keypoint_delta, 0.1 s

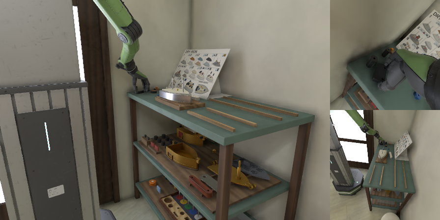R -158 232 1341, 3 100 3, 66 -4 75, 51, tips 14 15 124, 21 84 125, 4 77 124, -12 77 122. Base. Camera 1050, 0 26 97, 100 1 0

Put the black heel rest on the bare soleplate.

R500500500510499512490500488t502515498i499486499m500499500r500500500 B500500500
